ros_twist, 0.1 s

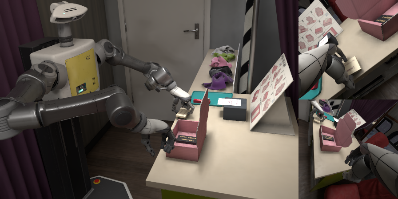R 646 -314 1020, 5 8 -100, 56 82 9, 28, tips 15 29 134, 25 72 135, 7 73 135, -11 73 131. L 545 234 867, 2 1 -100, -100 -3 -2, 31, tips 14 -18 124, 16 -82 123, 7 -48 68, -11 -46 60. Base. Camera 996 -1055 1581, -41 81 -41, 91 42 -7

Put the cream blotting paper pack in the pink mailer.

right_twist: {linear: {x: 0.000, y: 0.000, z: 0.000}, angular: {x: 0.00, y: 0.00, z: 0.00}}
right_gripper: {position: 0.028}
right_thumb: {thumb_x: 0.000, thumb_y: 0.000, thumb_z: 0.000}
right_index: {index_x: 0.000, index_y: 0.000, index_z: 0.000}
right_middle: {middle_x: 0.000, middle_y: 0.000, middle_z: 0.000}
right_ring: {ring_x: 0.000, ring_y: 0.000, ring_z: 0.000}
left_twist: {linear: {x: 0.110, y: -0.058, z: 0.026}, angular: {x: 0.02, y: 0.02, z: -0.98}}
left_gripper: {position: 0.016}
left_thumb: {thumb_x: 0.000, thumb_y: 0.000, thumb_z: 0.000}
left_index: {index_x: 0.000, index_y: 0.000, index_z: 0.000}
left_middle: {middle_x: 0.000, middle_y: 0.000, middle_z: 0.000}
left_ring: {ring_x: 0.000, ring_y: 0.000, ring_z: 0.000}
cmd_vel: {linear: {x: 0.000, y: 0.000}, angular: {z: 0.00}}
